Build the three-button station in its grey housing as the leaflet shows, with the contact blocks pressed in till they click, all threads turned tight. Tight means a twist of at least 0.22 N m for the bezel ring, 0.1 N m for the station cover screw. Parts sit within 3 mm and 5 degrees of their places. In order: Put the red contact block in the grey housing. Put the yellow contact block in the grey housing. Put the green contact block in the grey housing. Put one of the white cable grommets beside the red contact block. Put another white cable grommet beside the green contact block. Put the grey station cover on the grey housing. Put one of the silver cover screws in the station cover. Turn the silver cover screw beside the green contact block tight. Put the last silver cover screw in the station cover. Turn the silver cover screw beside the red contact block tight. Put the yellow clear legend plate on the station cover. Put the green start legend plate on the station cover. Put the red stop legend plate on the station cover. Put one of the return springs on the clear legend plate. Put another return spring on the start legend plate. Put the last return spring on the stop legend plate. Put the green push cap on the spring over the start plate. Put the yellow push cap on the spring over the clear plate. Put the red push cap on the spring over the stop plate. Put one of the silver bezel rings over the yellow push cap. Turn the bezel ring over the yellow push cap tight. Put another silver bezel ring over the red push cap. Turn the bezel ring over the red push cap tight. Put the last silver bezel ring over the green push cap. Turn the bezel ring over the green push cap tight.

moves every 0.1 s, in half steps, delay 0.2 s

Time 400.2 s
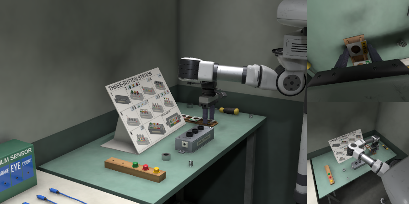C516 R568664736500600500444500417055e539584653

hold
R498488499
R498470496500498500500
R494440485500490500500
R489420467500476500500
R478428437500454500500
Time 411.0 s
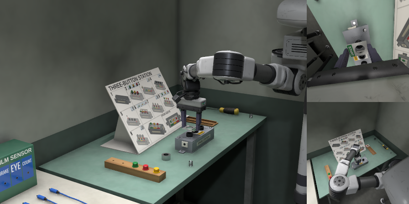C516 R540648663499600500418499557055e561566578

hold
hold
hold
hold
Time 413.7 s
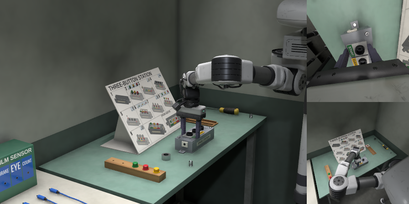C516 R540655663499600500418500557055e560569579

hold
hold
R500500500
hold
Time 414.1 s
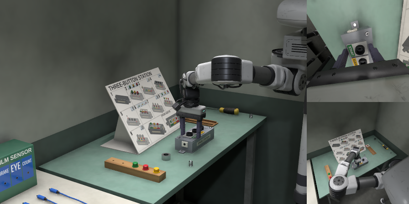C516 R540655663499600500418499557062e560569579

hold
R500488500
R502470504500502500500
R506448521500512500500
R511438543499524502504
R518452578495540503500
R522476605493554505500
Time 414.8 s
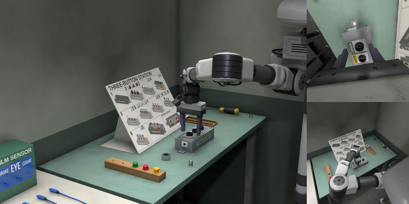C516 R541646667499600500422499563062e559565582

R522494626495564506500
R517500632496566507500
R514500635498568509500
R508500636498568509500
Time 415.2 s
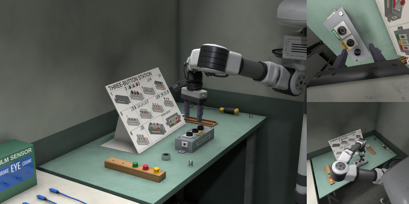C516 R545643688495600497450500586066e547563605

R502502638498568509500
R496502638501566508500
R490500638502566510500
R486502637504568508500
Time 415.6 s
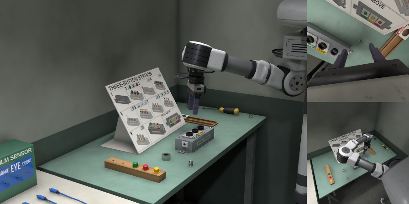C516 R546643719487599500501500600066e540566632

R480516632504566508500
R477536620504558508500
R481558591505544507500
R485570558505530504500
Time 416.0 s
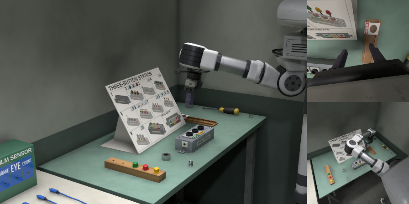C516 R543645743484598507541500591066e541573653

R490560528503514503500
R494538508502504501500
R497516500
hold
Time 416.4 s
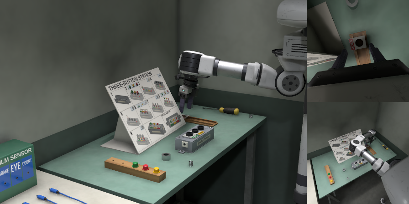C516 R541657754483598511557500582066e541580660

hold
hold
hold
R500508500
R500518500
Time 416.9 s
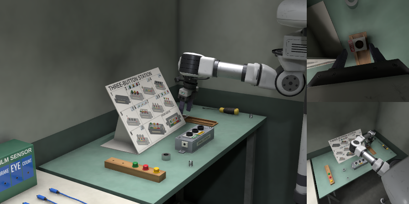C516 R541658754483598512557500582066e541580660

R501524498
R500522500
R500516500
R500510500
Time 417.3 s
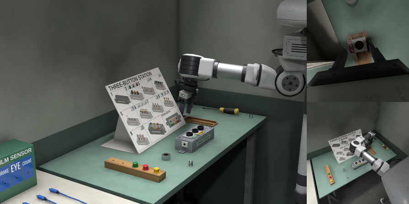C516 R541662754483598512557500582066e541582660

hold
hold
R500500500500500500485
hold
hold
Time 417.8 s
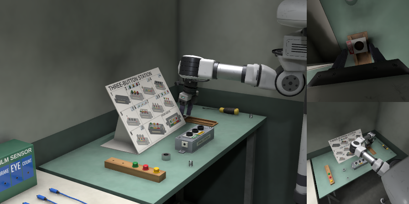C516 R541663754483598512557500582066e541583660

hold
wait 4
R498488499
R500470497500498500500
R507438485500490500500
